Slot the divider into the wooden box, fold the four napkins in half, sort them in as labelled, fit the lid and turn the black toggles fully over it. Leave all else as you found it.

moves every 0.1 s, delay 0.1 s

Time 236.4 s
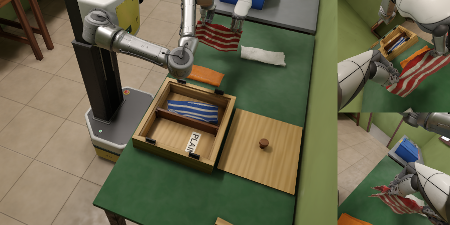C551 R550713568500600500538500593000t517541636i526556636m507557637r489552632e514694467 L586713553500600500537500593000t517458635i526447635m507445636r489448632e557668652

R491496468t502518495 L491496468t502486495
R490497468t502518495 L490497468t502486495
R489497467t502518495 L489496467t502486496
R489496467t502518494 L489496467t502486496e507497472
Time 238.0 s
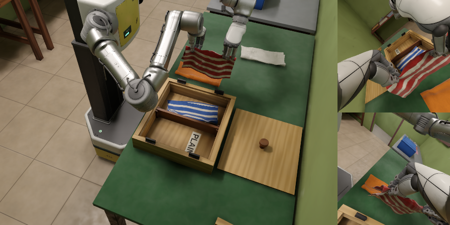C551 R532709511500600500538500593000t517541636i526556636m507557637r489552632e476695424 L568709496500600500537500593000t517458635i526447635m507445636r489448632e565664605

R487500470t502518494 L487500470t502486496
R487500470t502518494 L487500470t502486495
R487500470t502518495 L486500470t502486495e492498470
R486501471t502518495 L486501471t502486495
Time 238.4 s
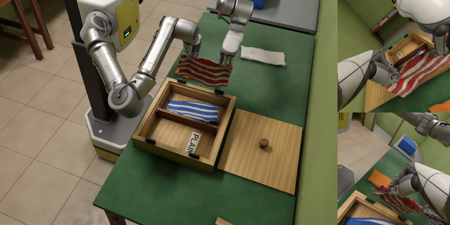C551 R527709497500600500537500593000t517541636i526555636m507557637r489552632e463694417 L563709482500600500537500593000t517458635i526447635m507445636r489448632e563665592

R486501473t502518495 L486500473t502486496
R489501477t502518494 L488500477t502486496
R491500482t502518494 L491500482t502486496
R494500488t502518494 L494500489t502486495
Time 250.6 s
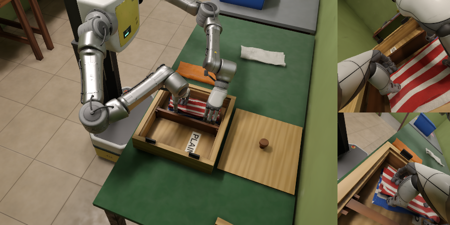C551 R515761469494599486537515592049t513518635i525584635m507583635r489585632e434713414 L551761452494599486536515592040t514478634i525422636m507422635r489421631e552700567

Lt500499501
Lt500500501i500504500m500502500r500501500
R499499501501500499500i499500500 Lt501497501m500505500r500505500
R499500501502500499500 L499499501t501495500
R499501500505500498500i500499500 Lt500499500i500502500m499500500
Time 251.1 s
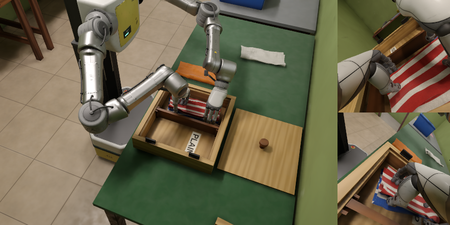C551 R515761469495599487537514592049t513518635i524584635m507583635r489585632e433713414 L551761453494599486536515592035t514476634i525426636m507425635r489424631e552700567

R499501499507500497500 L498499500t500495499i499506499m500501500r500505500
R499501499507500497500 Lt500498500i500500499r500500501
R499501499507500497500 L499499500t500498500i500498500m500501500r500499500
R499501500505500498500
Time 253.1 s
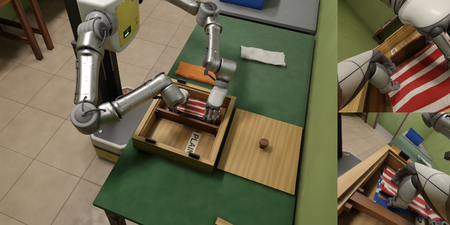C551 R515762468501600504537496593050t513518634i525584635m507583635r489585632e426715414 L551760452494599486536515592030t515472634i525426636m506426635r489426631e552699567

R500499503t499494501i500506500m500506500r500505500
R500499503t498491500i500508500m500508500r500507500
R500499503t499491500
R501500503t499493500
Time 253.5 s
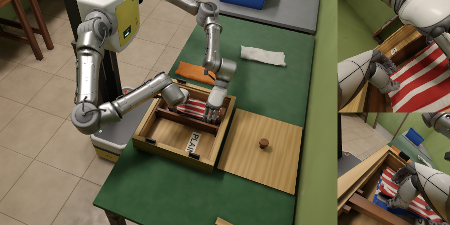C551 R515762469501600504537496593063t512511634i525590635m507590635r489591632e426715414 L551760452494599486536515592030t515472634i525426636m506426635r489426631e552699567

R501499504t499496500
hold
R500499503t500500499
R500499503t500502500
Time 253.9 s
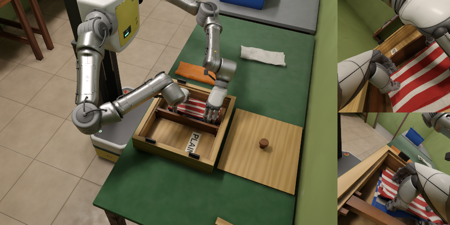C551 R516762469501600504537496593069t511506634i525592635m507592635r489592632e427716414 L551760452494599486536515592030t515472634i525426636m506426635r489426631e552699567

Rt500503500
hold
Rt500503500
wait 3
R500496501t500502500i500498500m500498500r500498500 L499495501
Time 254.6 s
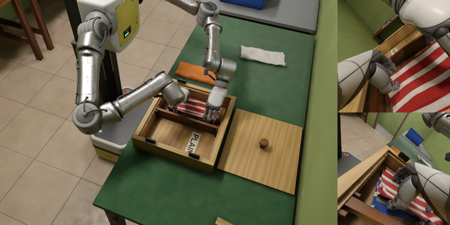C551 R516762470501600504537496593066t512510634i525592635m507592635r489592632e427716414 L551760452494599486536515592030t515472634i525426636m506426635r489426631e552699567

R500491501t501505500i500495500m500495500r500495500 L499490502
R499484502 L500483502
R500477503t501504500i500495500m500495500r500495500 L500477503500501499500e502486500
R502469504498500500500t501504500i500496500m500496500 L502469506501501499500e504479502
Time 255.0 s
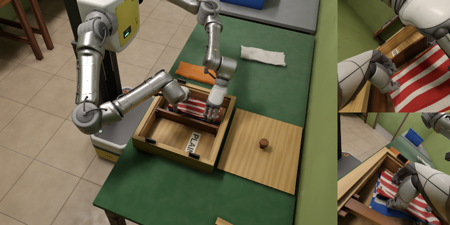C551 R516759470501600504537496593058t513514634i525588635m507588635r489588632e427714414 L551756452494599486536515592030t515472634i525426636m506426635r489426631e553697567

R504464506497500501500t500504500i500498500m500499500r500495500 L505464510503500498500e505476503
R506464509t500499500i500499500m500499500r500499500 L509466515504500498500e506475506
R508467513t499500500i500499500r500499500 L511469519504500499500
R512471520t500501500r500501500 L514473525504500499500
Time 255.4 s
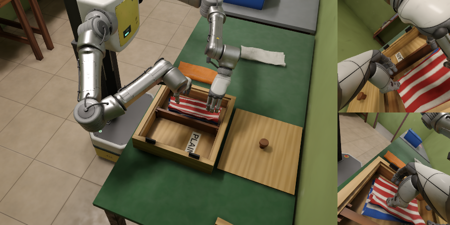C551 R518745472501600501537499593051t513517634i525584635m507585635r489583632e432707412 L553742456497599489537511592030t515472634i525426636m506426635r489426631e556686570

R515474527 L515476531504500499500
R517480533499500500500t500501500 L517482535503500499500
R518485536 L518486536502500499500
R519491535 L519492536502500500500e509494525
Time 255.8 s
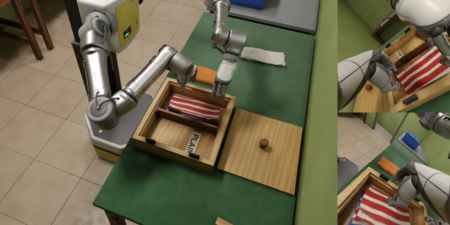C551 R524734482500600500537500593050t513518634i525584635m507584635r489584632e446706414 L560733468499600494537506593030t515472634i525426636m506426635r489426631e560679580

R519496532 L519497534502500500500
R519499531 L520499533
R520500532 L521500534502500500500
R521500533 L522500534
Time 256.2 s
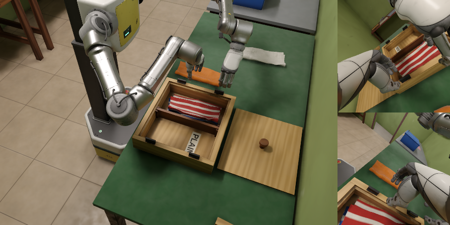C551 R533732496500600500537500593050t513518634i525584635m507584635r489584632e462708420 L569731482500600496537504593030t515472634i525426636m506426635r489426631e564678593

R522500533 L522501534e504501522
R523500533 L523501534501500499500
R523500533 L523501534
R523500534 L524501533
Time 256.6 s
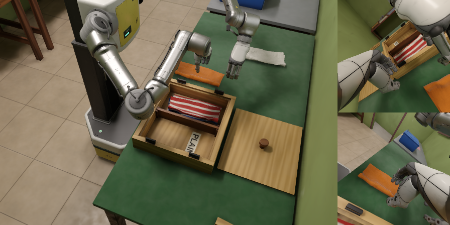C551 R543732510500600500537500593050t513518634i525584635m507584635r489584632e477710429 L579732497500600498537502593030t515472634i525426636m506426635r489426631e566678604

R523501534 L524501533501500500500
R524501533 L524501533
R524501532 L524502533e501501515
R523502532 L524502533501500500500
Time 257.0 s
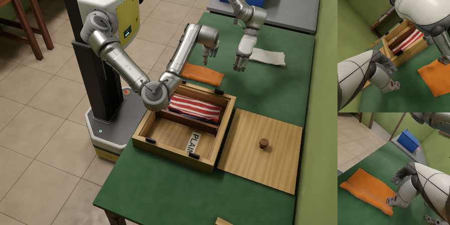C551 R553733525500600500537500593050t513518634i525584635m507584635r489584632e491711440 L590732511500600499537501593030t515472634i525426636m506426635r489426631e566680614

R523502531 L523502532
R523502531 L523502531
R523502531 L523503531
R522503530 L523504532e499504509
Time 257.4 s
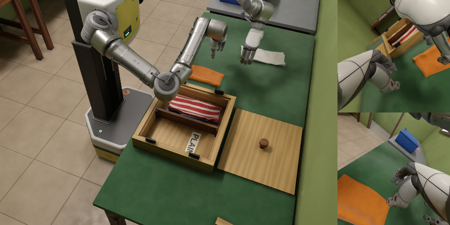C551 R564734538500600500537500593050t513518634i525584635m507584635r489584632e501710452 L600734525500600499537501593030t515472634i525426636m506426635r489426631e566681621

R522505530 L522505531e499503507
R522507529 L522507530e499505505
R522509529 L522509530e500506501
R522510528501500499500 L522509529
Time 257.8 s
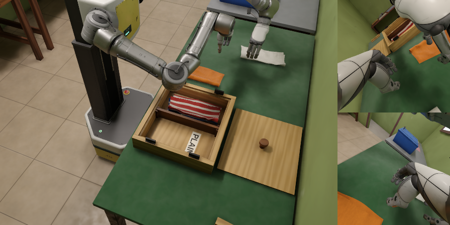C551 R574737552500600500537500593050t513518634i525584635m507584635r489584632e510708466 L611737539500600499537501593030t515472634i525426636m506426635r489426631e565682626

R521510526 L521509527
R518509522 L517509523
R514507517 L513507519
R509504511 L509504513
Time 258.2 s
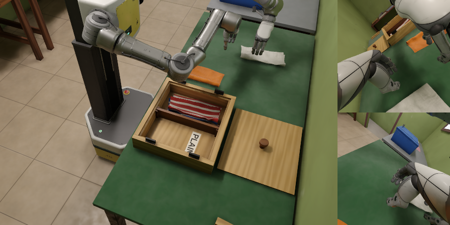C551 R584741564499600500537500593050t513518634i525584635m507584635r489584632e515708480 L621741551500600499537501593030t515472634i525426636m506426635r489426631e565685627

R505502506 L505502507
R501501503
hold
hold
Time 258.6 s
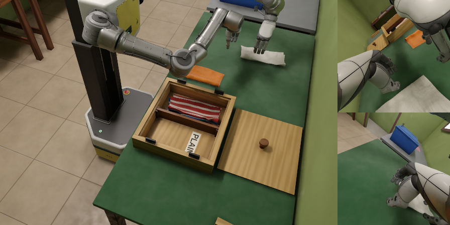C551 R587743568500600500537500593050t513518634i525584635m507584635r489584632e516708484 L624743555500600499537501593030t515472634i525426636m506426635r489426631e565686627

hold
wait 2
R498499497 L498498498
hold
hold
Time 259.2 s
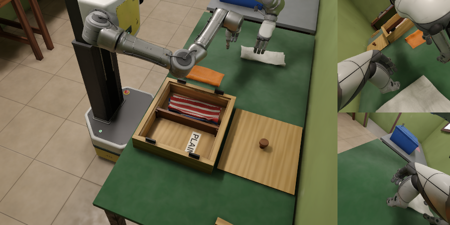C551 R587743567500600501537499593050t513518634i525584635m507584635r489584632e516708484 L624743555500600500537500593030t515472634i525426636m506426635r489426631e565686627

hold
hold
B504501500
L498499499 B513504500
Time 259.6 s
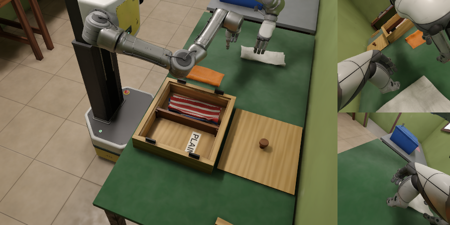C551 R587743567500600501537499593050t513518634i525584635m507584635r489584632e516708484 L624743554500600500537500593030t515472634i525426636m506426635r489426631e565686627

B524507500
R502501499 B533509501
B539511501
B541512501
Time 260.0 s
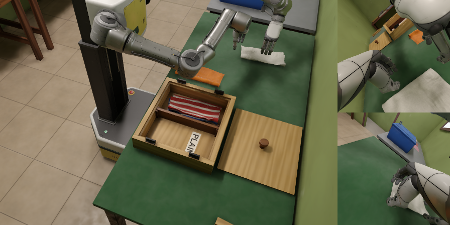C551 R598743566500600501537499593050t513518634i525584635m507584635r489584632e526708483 L635743553500600500537500593030t515472634i525426636m506426635r489426631e575686625

B539511501
B534510501
B526507500
B515504500
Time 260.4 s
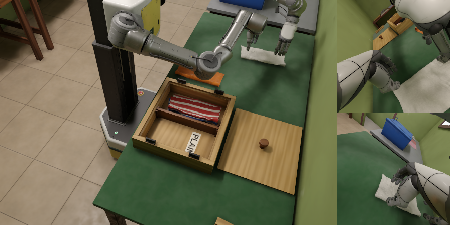C551 R615743565500600501537499593050t513518634i525584635m507584635r489584632e543708481 L652743552500600500537500593030t515472634i525426636m506426635r489426631e592686625

hold
hold
hold
hold
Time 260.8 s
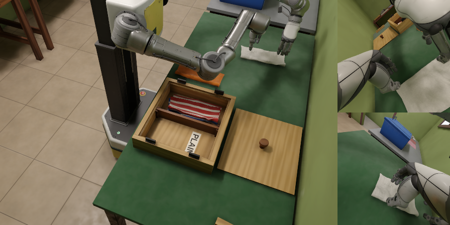C551 R617743564501600501537499593050t513518634i525584635m507584635r489584632e547708480 L654742552500600500537500593030t515472634i525426636m506426635r489426631e596686625

hold
hold
hold
hold
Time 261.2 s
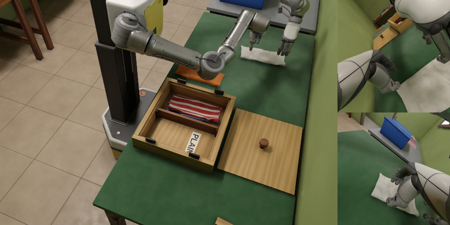C551 R617743564500600501537499593050t513518634i525584635m507584635r489584632e547708481 L654743552500600500537500593030t515472634i525426636m506426635r489426631e596686624

R498500499 L497500500t499503500i500497500m500497500r500496500
R499503499500499500500 L498503500500499500500t499507500i500494500m500493500r500493500
R499506499 L498506500501498500500t499509500i500491500m500491500r500491500
R498508498501498500500 L498508500501498500500
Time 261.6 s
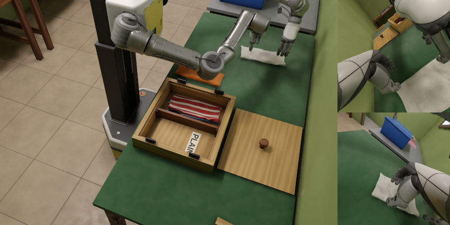C551 R617744564500600501536499593050t513518634i525584635m507584635r489584632e547709481 L654744552500600500536500593039t514477634i525422636m506421635r489421631e596686624

R497511497501497499500 L497511499501498499500
R497514497501497499500 L497514499501497499500
R498516498 L497516500
R498516499500498500500 L497516500500498500500
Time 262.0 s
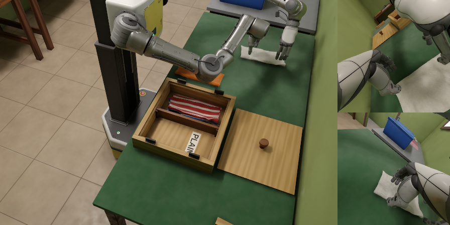C551 R617750563501600502533498595050t513518634i525584635m507584635r489584632e546712480 L654750552501600501532498595049t513482634i525416636m506417635r488416631e595689625

R498516499 L498517500500498500500
R498516499 L498516500
R499516499 L498515500
R499515499 L498515500
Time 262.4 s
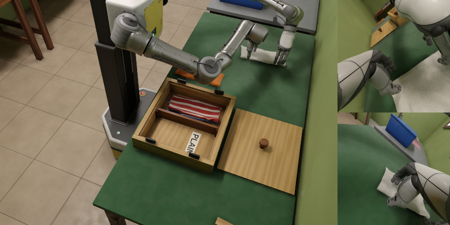C551 R617758563500600502531498595050t513518634i525584635m507584635r489584632e545716481 L653757552500600501531499595049t513482634i525416636m506417635r488416631e595693625

R498512500 L498513500
R498510500 L499509499e500502492
R498506500 L499506499e501501491
R499503499 L498503500e500504494
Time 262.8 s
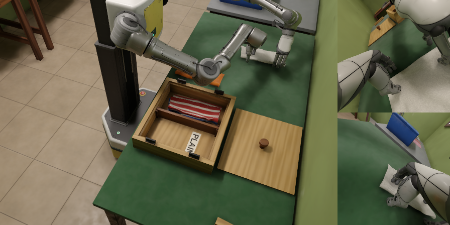C551 R617763563500600502531498595050t513518634i525584635m507584635r489584632e544719482 L654763552500600501531499595049t513482634i525416636m506417635r488416631e595696624

hold
hold
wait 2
R499499500t501503500i500496500m500496500r500496500 L499498500t501496500i500504500m500504500r500503500
R499499501t501505500i500495500m500495500r500495500 L499498501t501494500i500506500m500505500r500505500
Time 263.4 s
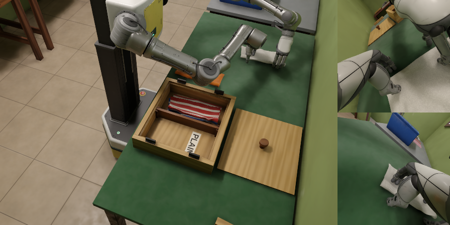C551 R617764563501600502531498595050t513518634i525584635m507584635r489584632e543719482 L653764552500600501531499595049t513482634i525416636m506417635r488416631e594696624

Ri500495500m500495500r500495500 L499499501i500506500m500505500r500505500
R499498501t501504500i500495500m500495500r500494500 L499499501t501496500i500506500m500505500r500505500
R499499501t501504500i500495500m500495500r500494500 L499499501t501497500i500506500m500505500r500505500
R499499501i500495500m500495500r500494500 L499498501t501497500i500506500m500505500r500505500
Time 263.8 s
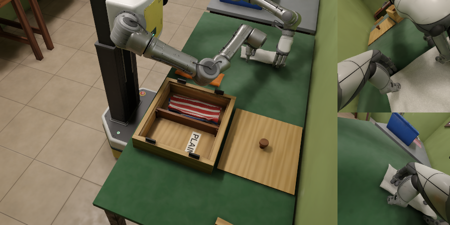C551 R617764564501600502531498595038t514523634i525577635m507578635r489577632e544719483 L654764553500600501531499595036t514476634i525424636m506423635r489422631e594696624

R499499501t501504500i500495500m500495500r500494500 L499498502t501497500i500506500m500505500r500505500
R500499501t501504500i500495500m500495500r500494500 Lt501496500i500506500m500505500r500505500
R500499501t501504500i500495500m500495500r500494500 L499499501i500506500m500505500r500505500
R499499501t501504500i500495500m500495500r500494500 L499499501t501496501i500507500m500505500r500505500
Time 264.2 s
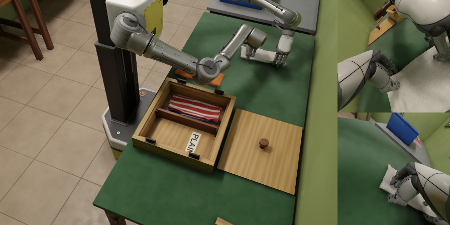C551 R617764565501600502531498595027t515528634i525571636m507571635r489569632e544719484 L654764553501600501531499595025t515472634i525431636m506430635r489429631e594696624

R499498501t501504500i500495500m500495500r500494500 L499499501t501496501i500507500m500505500r500505500
R499498501t501504500i500494500m500495500r500494500 L499499501t501495500i500507500m500505500r500505500
R499499501t501504500i500494500m500495500r500494500 L499499501t501493500i500507500m500505500r500505500
R499499501t501504500i500494500m500494500r500494500 L498499502t501494500i500507499m500505500r500505500
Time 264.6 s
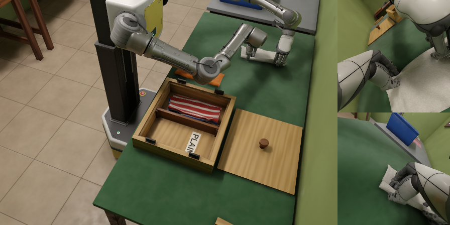C551 R618764565501600502531498595016t516532634i525564636m507565636r489562632e544719484 L654764554501600501531499595013t516467635i525440636m506436636r489435631e594696624

R499499501t501504501i500494500m500494500r500494499 L498498501t501494500i500507498m500506500r500505500
Rt501504501i500494500m500494500r500494499 Lt501494500m500506500r500505500
Rt501506500i500493499m500494500r500495500 Lt501494499m500506499r500505500
Rt501507499i500494498m500494499 Lt501493499m500506499r500505500
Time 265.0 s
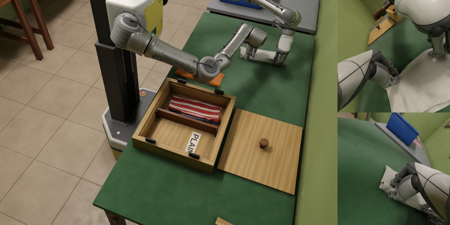C551 R618764566501600502531498595004t516537635i525557636m507557636r489554631e544718485 L654764554501600501531499595000t517461635i526447635m506443636r489441631e594696625

Rt501507500 Lt501496499i499501500m500501499r500506500
Rt501504499i499498499m500498499 Lt501491498i498504499m500502499
Rt501509497i498495498m499496498 Lt502486496i497507498m500504498
Rt502514495i498492497m499494497 Lt502486495
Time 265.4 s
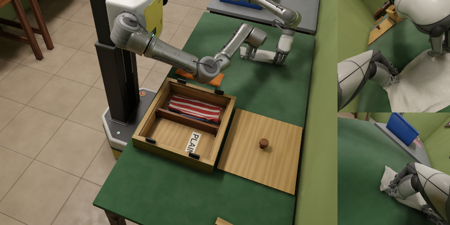C551 R618764566501600502531498595000t516539636i526554636m507555636r489551632e544718485 L654764554501600501531499595000t517459635i526445636m506444636r489448632e594696625

Rt502515495i498492497 Lt502486495i498508497
Rt502515496 Lt502486496
Rt502515496 Lt502486496
R498498500t502515496 L499498500t502486496
R498496500500499500500t502515495 L499496500t502487496
R499492500499499500500t502515495 L500492500t502487496m499505498
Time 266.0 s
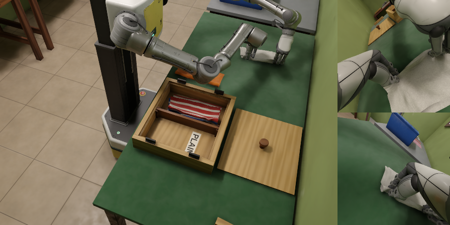C551 R618764566501600502531498595000t516539636i525554635m507554636r489551632e544718485 L654764554500600501531499595000t517458635i525445636m507444636r489449632e594696625

R500488500t502515495 L500488500499500500500t502487496
R500485502t502515495 L499485500t502487496
R500483503500501500500t502515495 L499482501500501500500t502487496
R500481504500502500500t502515496 L499480502500502500500t502487496
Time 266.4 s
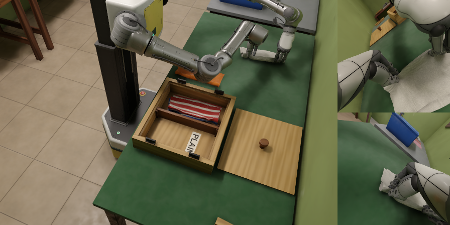C551 R618759566501600501530499595000t516539635i525553635m507554636r489551632e545716485 L655760555500600501531499595000t517458635i525445636m506446636r489449631e595695626

R500481504500502500500t502515496 L499480502500502500500t502487496
R500481504500502500500t502515496 L499481502500502500500t502487496
R500481503500502500500t502515495 L499481501500502500500t502487496
R499481502500502500500t502515495 L499481500500502500500t501487496e501488494
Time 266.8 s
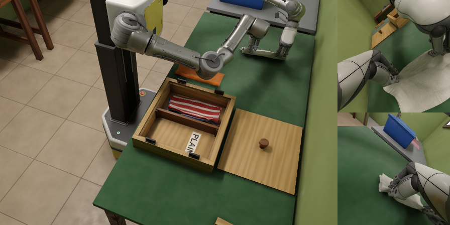C551 R619752568500600501533499594000t516539636i525553635m507555636r489551632e547712486 L655752556500600501533499594000t517458635i525445636m506446636r489449631e595691626

R499480502500502500500t502515495 L498481500t501487496e503489493
R499481503500502500500t502515495 L498480501500502500500t501487496
R499482503500502500500t502515495 L498481501t501487496
R499484502t502515495 L498484500500501500500t501487496
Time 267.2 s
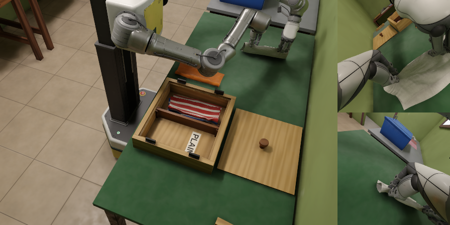C551 R619744569500600500536500593000t516539635i525553635m507554636r489551632e548708486 L655744556500600500536500593000t517458635i525445636m506446636r489449631e595686626

R499487501500501500500t502515496 L498487500500501500500t501487496
R499491501t502515496 L498491500501501500500t501487496
R499494501t502515496 L498494500t501487496
Rt502515495 L498497499t501487496
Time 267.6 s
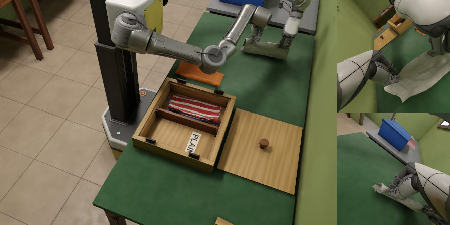C551 R619739570500600500537500593000t516539636i525553635m507555636r489551632e549705487 L655739556500600501538499593000t517458635i525445636m506446636r489449631e595684626

Rt502515495 Lt501487496
R498499499t502515495 Lt501487496
Rt502515495 Lt501487496
Rt502515495 Lt501487496
Rt502515495 Lt501487496
R498498500t502515496 Lt501487496
R498496499t502515496 L498496499t501487496
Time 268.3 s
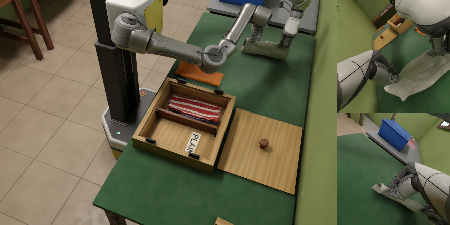C551 R619738570500600500537500593000t516539635i525553635m507554636r489551632e549705487 L655738556500600501538499593000t517458635i525445636m506446636r489449631e595683626

R498492499500501500500t502515496 L497491499t501487496
R496485497t502515495 L496484498499501500500t501487496
R494478496t502515495e502487495 L495478496t501487496
R493473494t502515495 L492473493t501487496
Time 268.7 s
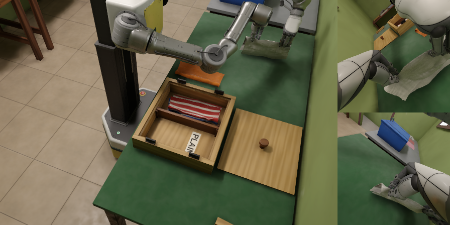C551 R619735570500600500538500592000t516539636i525553635m507555636r489551632e550703486 L655735556500600500538500592000t517458635i525445636m506446636r489449631e595682626

R492471491t502515495 L490471491t501487496
R489474489t502515495 L489474489t501487496
R487478486t502515495 L488478486t501487496e499488495
R485482483t502515496 L485482483t501487496
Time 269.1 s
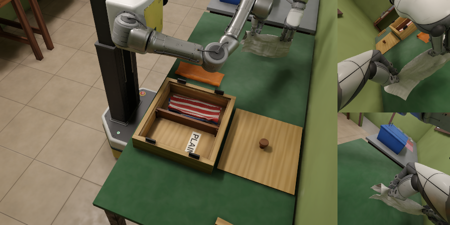C551 R616724567500600500538500592000t516539635i525553635m507554636r489551632e550698481 L652724552500600500538500592000t517458635i525445636m506446636r489449631e595677627

R483484480t502515496 L483483479t501487496
R481486476t502515496 L480486476t501487496
R479487473t502515495 L478487473t501487496
R478488472t502515495 L477488471t501487496
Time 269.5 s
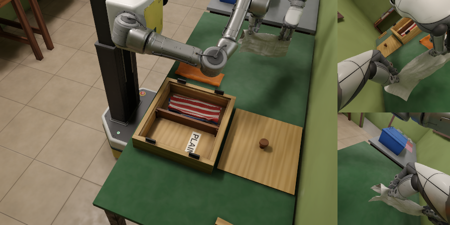C551 R609717558500600500538500592000t516539636i525553635m507555636r489551632e547697472 L645717544500600500538500592000t517458635i525445636m506446636r489449631e595673626

R477490471t502515495 L477489471t501487496e501493487
R477492471t502515495 L477491471t501487496
R477493471t502515495 L476492471t501487496
R478494472t502515495 L477495472t501487496
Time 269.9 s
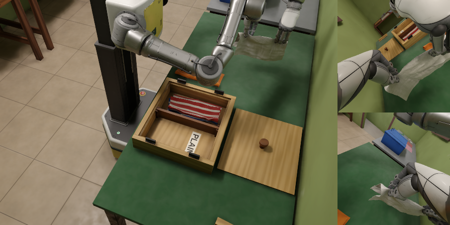C551 R600713546501600500538499592000t516539635i525553635m507555636r489551632e542698459 L636713531500600500538500592000t517458635i525445636m506446636r489449631e595670622

R478496473t502515496 L478496474t501487496
R478497474t502515496 L478496475t501487496
R478497475t502515496 L478496475t501487496m500504498e501498484
R479496475t502515495 L478497475t501487496e500497485
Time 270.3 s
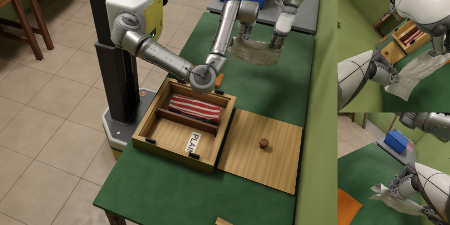C551 R590711534501600500538499592000t516539636i525553635m507555636r489551632e535699448 L626711520500600500539500592000t517458635i525445636m506446636r489449631e596670617

R478497475t502515495 L477497474t502487496e500498483
R478498475t502515495 L478497474t502487496e500498481
R478498475t502515495 L477497475t502487496
R477497475t502515495 L477498475t502487496
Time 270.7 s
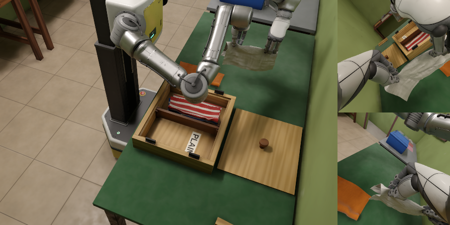C551 R581710523501600501538499592000t516539635i525553635m507555636r489551632e526700438 L617710508500600500539500592000t517458635i525445636m506446636r489449631e596667610

R477497475t502515495 L477497475t502487496
R477498475t502515496 L477497475t502487496
R477499475t502515496 L477498476t502487496
R478498476t502515496 L477499476t502487496e497497481
